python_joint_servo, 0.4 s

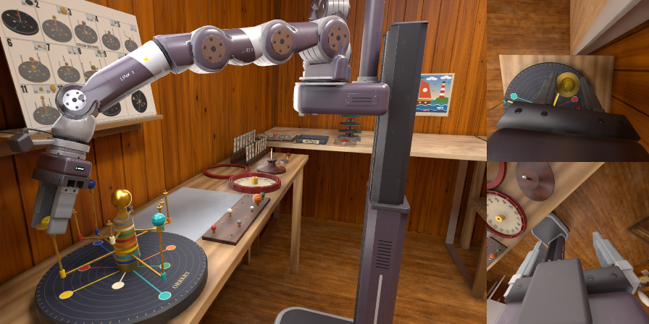R joints 66 11 37 115 0 16 -37, 175 -449 296, 0 0 -100, -47 -88 0, 94. L joints 47 96 -10 34 -18 43 -136, 461 687 186, 7 37 -93, 98 -17 0, 41. Torso joints 932. Base. Camera -37 1040 426, 33 -91 -24, -94 -34 0
right.servo_j([1.147, 0.196, 0.648, 2.011, 0.000, 0.288, -0.654])
right.gripper.move(0.094)
left.servo_j([0.823, 1.677, -0.178, 0.595, -0.307, 0.743, -2.372])
left.gripper.move(0.041)
torso.move(0.932)
base.move(0.000, 0.000, 0.000)

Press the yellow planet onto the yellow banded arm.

right.servo_j([1.145, 0.191, 0.646, 2.014, -0.002, 0.290, -0.651])
left.servo_j([0.824, 1.618, -0.150, 0.678, -0.324, 0.698, -2.351])
left.gripper.move(0.032)
